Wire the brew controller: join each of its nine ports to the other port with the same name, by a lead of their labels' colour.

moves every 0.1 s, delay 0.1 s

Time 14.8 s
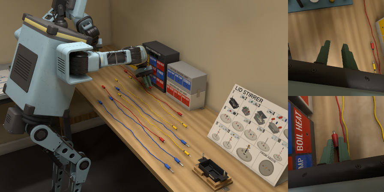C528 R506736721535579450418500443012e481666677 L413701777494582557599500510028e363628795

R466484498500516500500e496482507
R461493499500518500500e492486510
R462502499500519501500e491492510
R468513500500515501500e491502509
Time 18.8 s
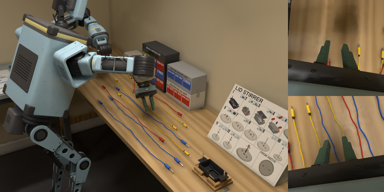C528 R507731632526579445410500457028e496650594 L426718747477580555592500538028e400638773

R515504448499497500500e467518445 L506517484500495500500
R515501450499496500500 L507515484500495500500
R515501450500496499500 L507515484500494500500
R514504451500497499500 L506517484501494501500
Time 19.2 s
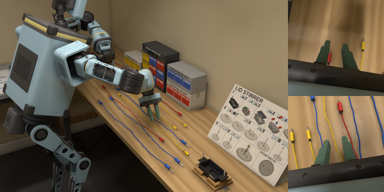C528 R514731609529579446412499452028e482657570 L429724740473579554589500545028e406643767

R513505455500498500500 L506516486501496500500
R511505461500498500500 L505515489500498500500
R509506471 L504514492
R506507481 L502513494500499500500
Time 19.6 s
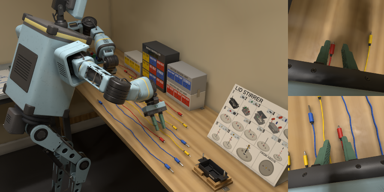C528 R519733590531579448414500449028e467660556 L431731734469579553586500551028e410650761

R503505491 L501508497
hold
L500500500
hold
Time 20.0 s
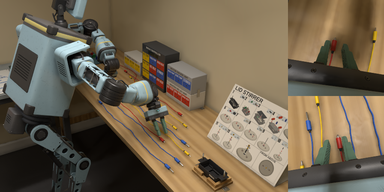C528 R521735584531579448414500449028e464660555 L432734732468579553586500552028e411653759

R500501500500500500496 L500501500500500500497
R499507500 L498508502
R497513499499500499500 L496515503
R497515499 L497517503
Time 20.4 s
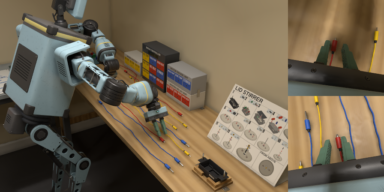C528 R520737584532579447414500448024e465660555 L431737733468579553586500552028e411653759

R498514500 L499515501
R500511500 L499512500
R500508500 L499508500
L500504500
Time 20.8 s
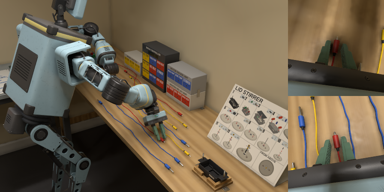C528 R520742584532578447414500448024e467660557 L431742733468579553586500552025e411658759

R500501500
R500500500500500500476 L500501500499501500475
hold
hold
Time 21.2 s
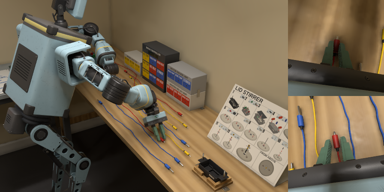C528 R519743584532578447414500448015e468660557 L431743733469579553586500551013e411658759

hold
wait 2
R499491501 L500492499
R498481502 L501482497
R498471503500499500500 L502471496500500499500
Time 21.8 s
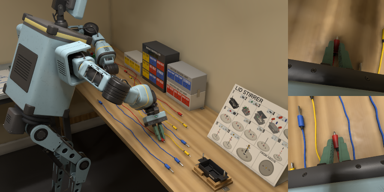C528 R519741584532578447414500448012e467660556 L431742733468579553586500551012e411657759

R497465505501497501500 L502465495499502499500
R496459507502493502500 L504459494498506499500
R497457510503490502500 L503456492497509499500e495466502
R508463518502489501500 L496461491497503499500e494461499
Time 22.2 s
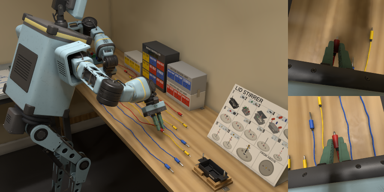C528 R518727587534580450417500444012e460659552 L432727731472580552588500547012e410648760

R520471526501490501500 L487471492499494499500e494469499
R528480532499492500500 L483481494500488500500e495484502
R530488532498494499500 L481488495501484502500e496493504
R530491530498496498500 L480491496502483502500
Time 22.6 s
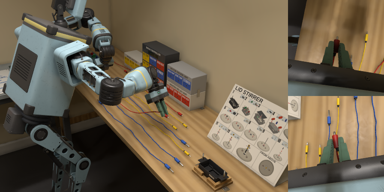C528 R525713597539581457426500432012e465658555 L428714727471582549586499552012e408635761

R528493528499497498500 L481493496502484502500
R524496525499497498500 L483496497501485502500
R520497520499498498500 L486498498501488501500
R512498511 L492499499501493501500
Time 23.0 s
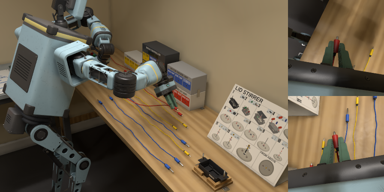C528 R537711609544579457430500429012e477656565 L420711726457580542571500571012e406634763

R504500503
hold
hold
L500500500
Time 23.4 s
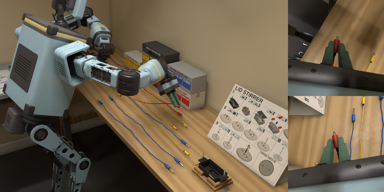C528 R540710612545578457430500428012e480656568 L418710725454579540566500575012e406634763

hold
hold
hold
hold
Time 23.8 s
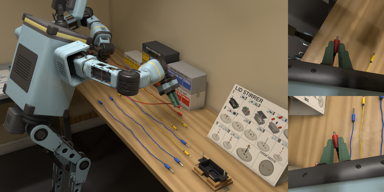C528 R540710612545578457430500428012e480656568 L417710725454579540566500575012e406634763

hold
B500500495
B499499483
R500500500 B498497465
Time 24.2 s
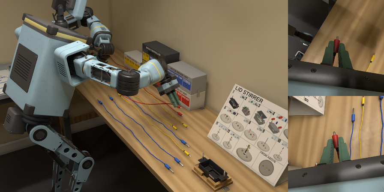C528 R540710611544578457430500429012e480656568 L418710725454579541567500575012e406634763

B497495450
B496494440
B496495438
B497495442
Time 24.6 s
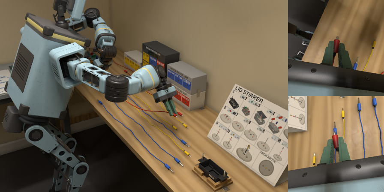C528 R532710586538578451421500439012e466656551 L426710715460579546576500565012e420634755

B498496453
B498498469
B499499487
hold
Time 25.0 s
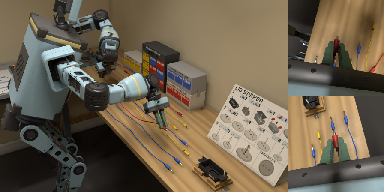C528 R519710560531579446413500451012e449656536 L433710704467579552585500553012e433634744

hold
hold
hold
hold
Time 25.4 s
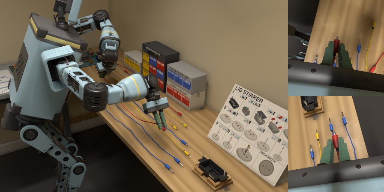C528 R519710560531578446413500451012e449656535 L433710704468579552585500553012e433634744

R500508499 L499508500
R500517498500501500500 L498517500500499500500
R500524498 L497524500500498500500
R499529497500501500500 L497528500500498500500
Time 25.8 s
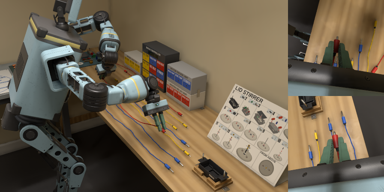C528 R519714560530578446413500452012e449656536 L433714704467579552585500553012e434637743

R499534497500502500500 L496534501500498500500
R500536496 L496536500
R500535497500501500500 L497535500500498500500
R499531498500501500500 L498531500
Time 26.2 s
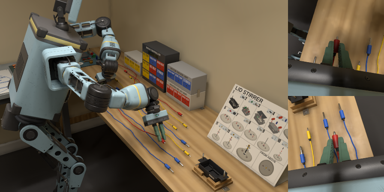C528 R518728558529578445412500453012e451658537 L431728704466579551583500556012e435646742

R499526499 L498526500
R499521499 L498521500
R500515499500501500500 L499516500
R500511500 L500511500
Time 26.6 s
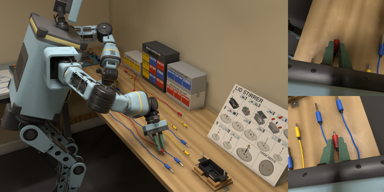C528 R518740557528578444411500454012e454660539 L430740704465579551582500557012e436654740

hold
R500501500 L500502500
hold
L500500500500499500500
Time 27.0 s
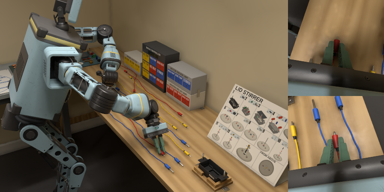C528 R518742557528578444411500455012e456661540 L430743704465579550582500557012e437656740

R500500500500500500514 L500499500500499500514
hold
L500500500
hold
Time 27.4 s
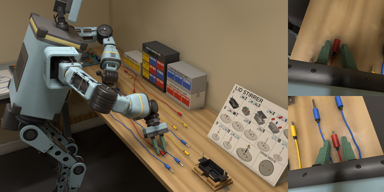C528 R518742557528578444411500455026e456661540 L430742704465579550582500557026e436656740

R500499501 L501499499
R497492506 L503492495
R495484512 L507484492
R497480522 L511480500e500485499
R503479531500499500500e514494511 L514479512
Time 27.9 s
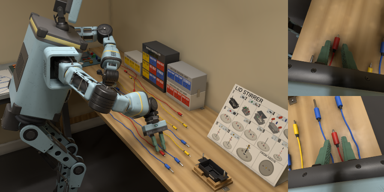C528 R517739560528578444411500455026e455660540 L432739702465579550582500557026e437654739

R510483540 L516483530500501500500
R516487544 L516488544
R518492544 L515492550
R519494543501499500500 L515494550
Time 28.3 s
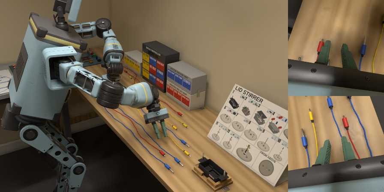C528 R521732576529578445411500454026e464659548 L438732714465579550582500557026e434647747

R519496541 L514496550
R519498539 L513498551500501500500
R520500539e522499536 L513500551
R520502538500499500500 L512502550
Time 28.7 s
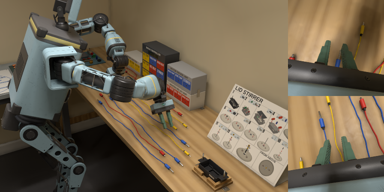C528 R529730594529579446412500453026e475660562 L444730736465579550583500556026e427644762

R518503534 L511504545e488498518
R514506529 L509506538
R511508520 L506508527
R507510513 L504510518e495511509
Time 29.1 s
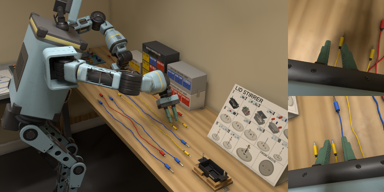C528 R537731609529579446412500453026e483661577 L449732755465579550583501556026e422643771

R503506506 L502507509
L501502502
hold
hold
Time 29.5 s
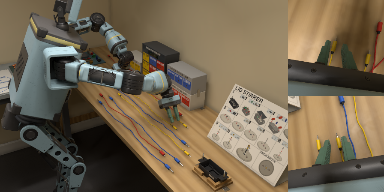C528 R539734612529579446412500453026e484662582 L450734760465579551583501556026e420646773

R500509499500498500496 L499507500501503499496
R499517498500496501500 L498514501501505499500
R499519498500496501500 L498517500500504500500
R500515499 L499514500500503500500e500515502
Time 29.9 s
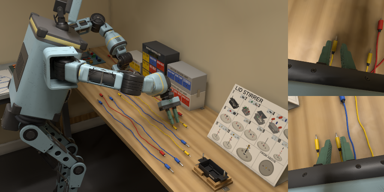C528 R538738612531579447413500450022e484664581 L450737760468579552585499553022e421647773

R500512500500499500500 L500511500e499515503
R499508500 L500508501e499511502
R500504500 Le499505501
L500501500
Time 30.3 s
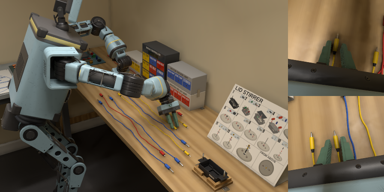C528 R538743612532579447414500448022e484666582 L450742760469579553586499551022e421653774

hold
hold
R499501500500500500478 L500500500500500500478
hold
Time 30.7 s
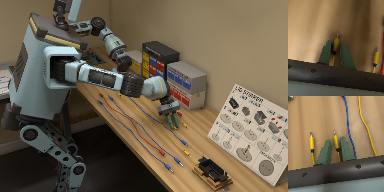C528 R538743611532579447414500448022e484666582 L450742760469579553586499551022e421653774

hold
hold
hold
hold
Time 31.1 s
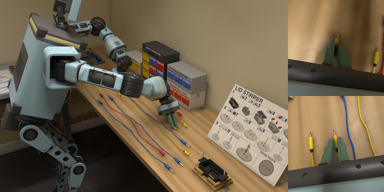C528 R538743611532579447414499448009e484666582 L450742760469579553586499551009e421653774

R501491501 L501491499
R500482502 L501481498
R498472503501499500500 L502473496
R496468504501498500500 L502468495500502500500
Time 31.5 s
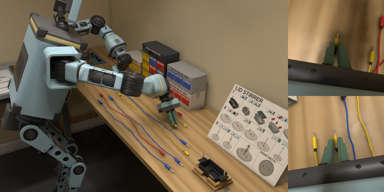C528 R538738612532579448415500448009e484664581 L450737760469579553586499551009e420651774

R496461506502494501500 L504461493498506499500
R495458504503491502500 L505458490496509498500
R496460490503492502500 L504461478497508499500
R498467474502494502500 L503468465498506500500
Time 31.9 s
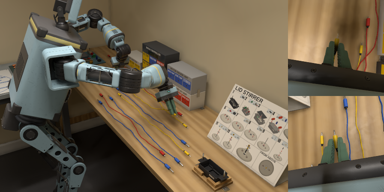C528 R536721614535581454420501440009e482657575 L452720756476582553591499542009e417641776

R501479459501498501500 L503478455499502500500
R504488451500503500500 L502487451500497500500e521493468
R504493448498505499500 L502494450501495501500e523499464
R504496446498506498500 L501497451502494502500e522501462
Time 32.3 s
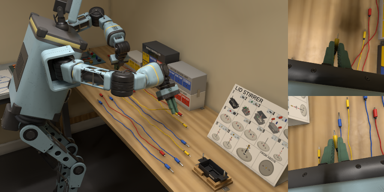C528 R537713596535582455420500440009e474653560 L453712736476582552591499542009e423635767

R504500446498506498500e481499476 L500501451501494501500e521496457
R504505446498506499500 L499504452501494501500e517499458
R504510450499506499500 L498511455501493501500e516509460
R502522454498507499500 L497523461501493501500
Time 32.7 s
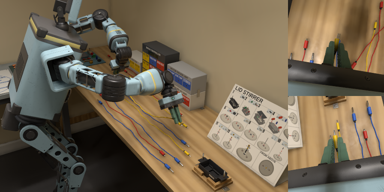C528 R538713572532580450415501447009e466653550 L453713715470580552587500550009e431635749

R501532468499505499500 L497533475501495501500
R500541482499504500500 L495541489500496500500
R499541492500503500500 L495541498500497500500
R499537497 L497537500e502529499
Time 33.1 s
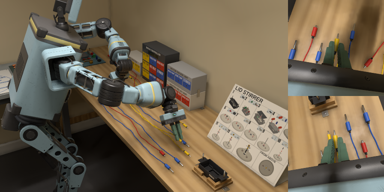C528 R538728560528579446412500453009e463657547 L451728706465579550583500557009e436645738

R499531498500501499500 L498531500
R500525500 L498526500
R500518500 L499519501
R500513500 L500513501500499500500
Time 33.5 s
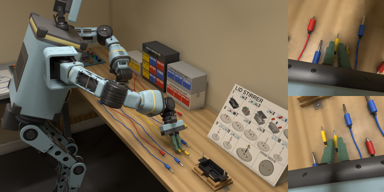C528 R538741559528579446411501454009e466661550 L450741706465579550582500557009e437656737

L500506500
R500502500
hold
hold
L500500500500500500500
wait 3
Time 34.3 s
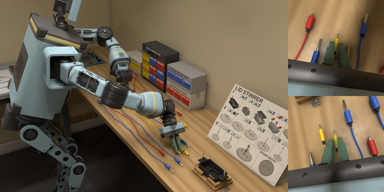C528 R538743559529579446411501454009e467662551 L450742706465579550582500558009e437658736

R500501500500500500519 L500500500500500500524
hold
hold
hold
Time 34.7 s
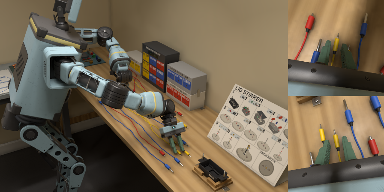C528 R538743559529579446411501454028e467662551 L450742706465579550582500558032e437658736

hold
R499501499
R498498501 L502497498
R495490506 L504491493499500500500
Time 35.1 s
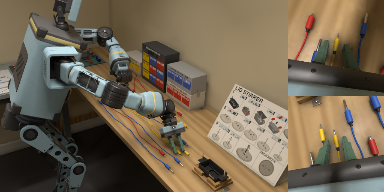C528 R538743559529579446411501454028e467662551 L450742706465579550582500558033e437658736

R495483515 L507484494
R496481525 L509481504500501500500
R499482535500500501500 L511483519500502500500
R502486544 L510488535500503500500
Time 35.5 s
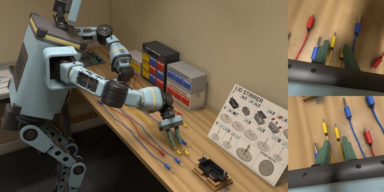C528 R536736567529579446411501454028e467660551 L453736706465579550582500557033e437655736

R505490548 L509491546500504500500
R506493548 L508493551500504500500
R506494546 L507495551500504500500
R507495545e520499535 L507497551500505500500
